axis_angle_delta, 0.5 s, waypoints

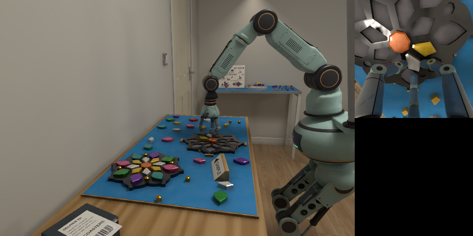R 474 104 40, 0 -1 -100, 78 -63 0, 30, tips 0 -24 146, 21 12 146, -18 11 146. Base. Camera 359 1228 433, 24 -94 -26, -97 -24 -3

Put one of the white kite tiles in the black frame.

position: 0.0 0.0 -0.4; rotation: 0.00 0.04 1.00 0.5; gripper: 2.8; index: -0.1 -0.1 0.0; middle: 0.0 0.0 0.0
base: 0.0 0.0 0.0
